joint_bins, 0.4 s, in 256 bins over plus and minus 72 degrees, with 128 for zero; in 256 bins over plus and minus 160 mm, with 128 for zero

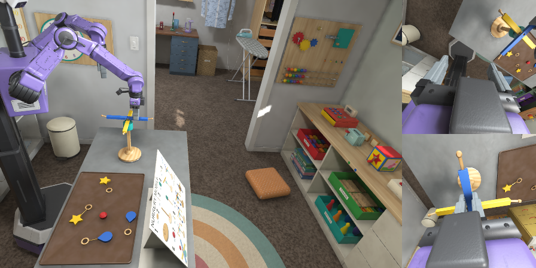R joints 141 -9 -17 93 39 -63 19, 537 -280 279, -1 -2 -100, -40 -92 2, 17. L joints 132 2 77 79 97 110 -144, 418 -50 452, 0 0 -100, 0 -100 0, 94. Torso joints 816. Base. Camera 230 -1433 992, 45 70 -56, 88 -47 12

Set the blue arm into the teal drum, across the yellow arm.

127 128 128 128 128 130 127 0 128 128 128 128 128 128 128 255 128 128 128 128
